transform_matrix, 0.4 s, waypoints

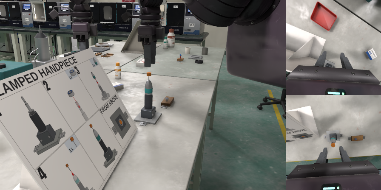R 443 87 210, -1 0 -100, 56 -83 0, 40. L 582 257 216, 0 0 -100, 84 -54 0, 46. Base. Camera -209 601 395, 75 -56 -34, -60 -80 1
right matrix: 0.831 0.556 -0.007 0.443 0.556 -0.831 -0.005 0.087 -0.008 0.000 -1.000 0.210; gripper: 0.040
left matrix: 0.542 0.841 0.000 0.582 0.841 -0.542 -0.001 0.257 -0.001 0.001 -1.000 0.216; gripper: 0.046
base: 0.000 0.000 0.000

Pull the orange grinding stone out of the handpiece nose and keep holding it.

right matrix: 0.831 0.556 -0.004 0.443 0.556 -0.831 0.002 0.092 -0.003 -0.004 -1.000 0.205
left matrix: 0.541 0.841 -0.001 0.582 0.841 -0.541 0.000 0.256 -0.001 -0.001 -1.000 0.216
base: -0.001 0.000 0.000
